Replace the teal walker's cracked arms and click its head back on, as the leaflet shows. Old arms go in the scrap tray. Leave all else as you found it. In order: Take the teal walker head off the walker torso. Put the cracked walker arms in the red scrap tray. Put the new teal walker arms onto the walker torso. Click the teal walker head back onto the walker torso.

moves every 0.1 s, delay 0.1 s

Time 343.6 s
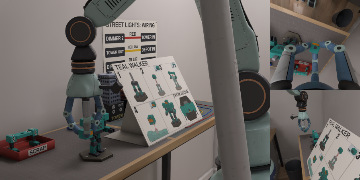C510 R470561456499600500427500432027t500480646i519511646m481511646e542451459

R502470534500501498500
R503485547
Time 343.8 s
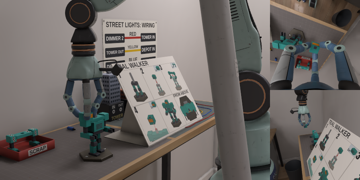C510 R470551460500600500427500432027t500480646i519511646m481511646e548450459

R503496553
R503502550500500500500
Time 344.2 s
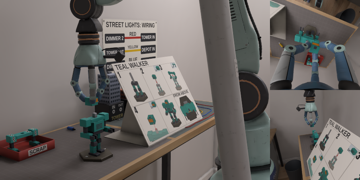C510 R471548483501600499427500432027t500480646i519511646m481511646e546450462

R501516508
R500509502
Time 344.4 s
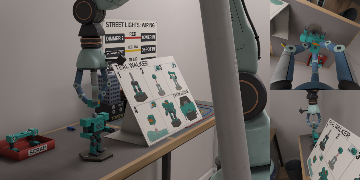C510 R472551486501600499427500432027t500480646i520511646m481511646e545451462

R500504500
hold
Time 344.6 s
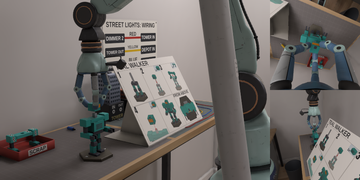C510 R472553487501600500427500432027t500480646i520511646m481511646e544451463

hold
hold
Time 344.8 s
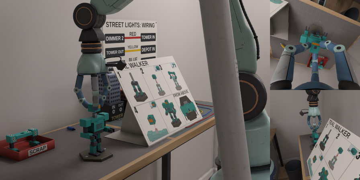C510 R472554486501600500427501432027t500480646i520511646m481511646e544451463

R500501501499501499500t500507497i491494496m507495497
R500503501498503499500
R500505501498503499500
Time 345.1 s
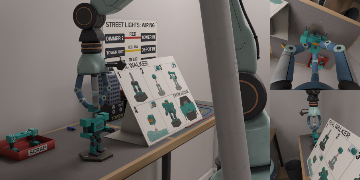C510 R472554487501600500426501433027t500480646i520511646m481511646e544451463

R500505501
R500505500t500511495i485491492m513493494
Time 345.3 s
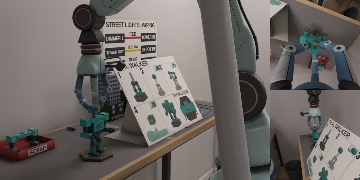C510 R472555487502600498425500434027t500480646i520511646m481511646e543451463

R500505500t500515492i480488488m518490490
R500505500t500516492m518489490
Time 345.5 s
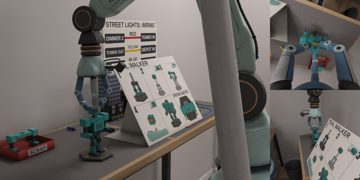C510 R472556487502600498424500435026t500480646i520511646m482511646e542452463

R500505500
R500505500i480488489
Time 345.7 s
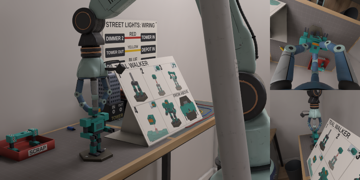C510 R472557487502600498424500434025t500481645i519511646m482510645e541452464

R500505500
R500505500
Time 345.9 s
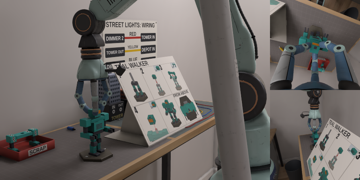C510 R472558487502600498424500434025t500481645i519511646m482510645e541452464

R500507500
R500509500
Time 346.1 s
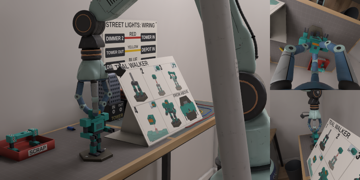C510 R472558487502600498424500434025t500481645i519511646m482510645e541452464

R500510500
R499500500
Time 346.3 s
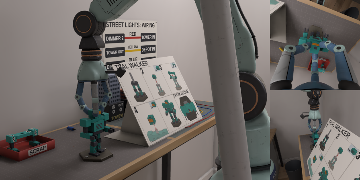C510 R472559487502600498424500434025t500481645i519511646m483510645e541452464

R500500500
Rt500515493i480489489m518490490
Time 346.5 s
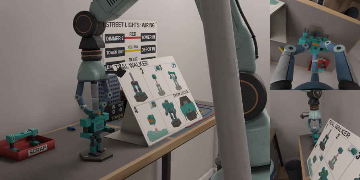C510 R472559487502600498424500434025t500481645i519511646m482510645e541452464

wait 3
R500501500
R500499500
R500497500
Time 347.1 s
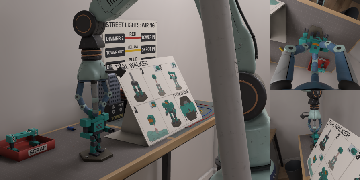C510 R472559487502600498424500434025t500481645i519511646m482510645e541452464

hold
hold
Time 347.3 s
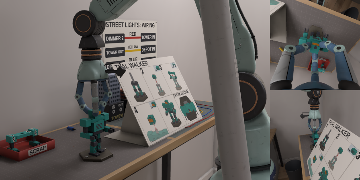C510 R472558487502600498424500434026t500480646i520511646m482510645e541452464

R500499500
R500500500t500511495i485491492m514492493
Rt500504499i495497498m505497498
Rt500499500i501501500m499501500
Rt500497500i502502500m497502500
Rt500496500i503502500m497502500
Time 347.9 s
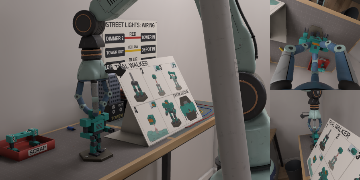C510 R472558487502600498424500434029t500479646i521512646m481511645e541452464

hold
Rt500497500
